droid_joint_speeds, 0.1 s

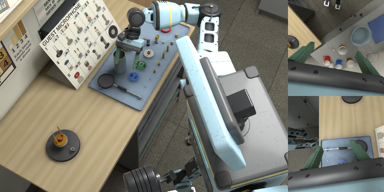R joints 112 120 -101 115 118 -74 115, 249 -505 215, 35 50 -79, 83 -56 1, 72. L joints 120 33 -68 107 -61 115 -96, 336 144 454, 0 0 -100, 0 100 0, 110. Torso joints 510. Base. Camera 388 359 1464, -12 -48 -87, -97 24 1

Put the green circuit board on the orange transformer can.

[0.21, 0.30, -0.05, -0.59, 0.00, -0.60, -0.70, 0.35, -0.02, 0.00, -0.01, 0.00, 0.00, -0.01, 0.00, 0.00, 0.003, 0.000, 0.000, 0.00]
